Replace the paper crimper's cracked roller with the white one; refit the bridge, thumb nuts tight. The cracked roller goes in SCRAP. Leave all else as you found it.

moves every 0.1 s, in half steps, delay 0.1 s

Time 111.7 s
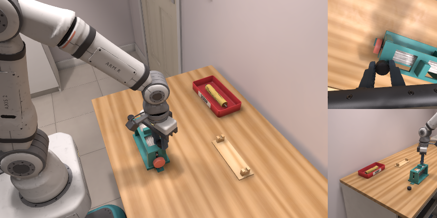C543 R488665385501600500437500577026e420544370

R504500500502626501500
R504500500500624500500
R504500500500624500500
R503500497500624500500
R503500497500624500500
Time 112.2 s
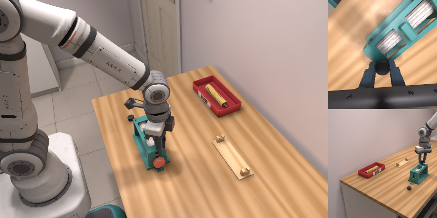C543 R488665385500600500538500592026e420544370

R503500497500624500500
R503500497500626500500
R503500497500626500500
R502500496500624500500
R502500496500624500500
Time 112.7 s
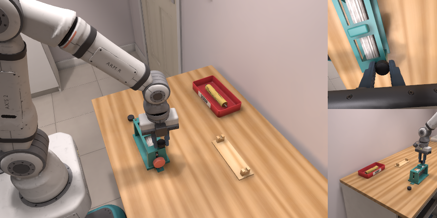C543 R488665386500600501600500510026e420544370

R502500496500616500500
R502500496500578500500
hold
hold
hold
